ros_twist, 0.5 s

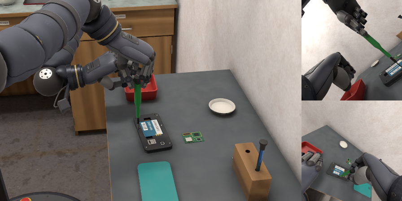R 423 -108 1026, -1 0 -100, 99 17 -1, 3, tips 15 35 125, 15 61 125, 7 45 62, -10 43 56, -22 42 51. L 408 9 963, 78 31 -54, -55 -5 -83, 0, tips 21 -44 80, 18 -46 124, 6 -43 74, -10 -40 66, -22 -39 59. Base. Camera 509 -868 1489, -6 83 -56, 100 7 -1

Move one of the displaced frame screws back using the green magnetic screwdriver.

right_twist: {linear: {x: 0.002, y: 0.002, z: 0.008}, angular: {x: 0.00, y: 0.00, z: 0.00}}
right_gripper: {position: 0.000}
right_thumb: {thumb_x: 0.000, thumb_y: 0.000, thumb_z: 0.000}
right_index: {index_x: 0.000, index_y: 0.000, index_z: 0.000}
right_middle: {middle_x: 0.000, middle_y: 0.000, middle_z: 0.000}
right_ring: {ring_x: 0.000, ring_y: 0.000, ring_z: 0.000}
right_little: {little_x: 0.000, little_y: 0.000, little_z: 0.000}
left_twist: {linear: {x: 0.000, y: 0.000, z: 0.000}, angular: {x: 0.00, y: 0.00, z: 0.00}}
left_gripper: {position: 0.000}
left_thumb: {thumb_x: 0.000, thumb_y: 0.000, thumb_z: 0.000}
left_index: {index_x: 0.000, index_y: 0.000, index_z: 0.000}
left_middle: {middle_x: 0.000, middle_y: 0.000, middle_z: 0.000}
left_ring: {ring_x: 0.000, ring_y: 0.000, ring_z: 0.000}
left_little: {little_x: 0.000, little_y: 0.000, little_z: 0.000}
cmd_vel: {linear: {x: 0.000, y: 0.000}, angular: {z: 0.000}}
